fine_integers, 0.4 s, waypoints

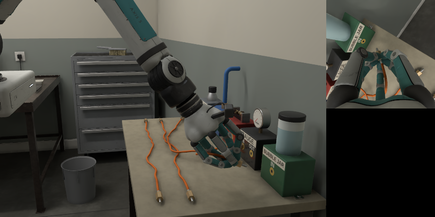R 691 -282 83, 58 -21 -79, -70 36 -61, 7, tips 0 -14 142, 11 -5 145, 7 8 143, -7 8 144, -11 -5 144. Base. Camera 410 -897 384, 18 95 -26, 98 -19 0
69078,-28237,8328,-14085,22338,-7191,735,0,-1359,14194,1145,-550,14459,702,815,14338,-720,788,14402,-1135,-476,14424,0,0,0

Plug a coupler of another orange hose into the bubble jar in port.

70254,-28214,6632,-15774,18957,-7648,1061,0,147,13190,-1808,602,11961,-1099,-1490,12036,1180,-1571,12004,1719,627,12025,17,-4,0
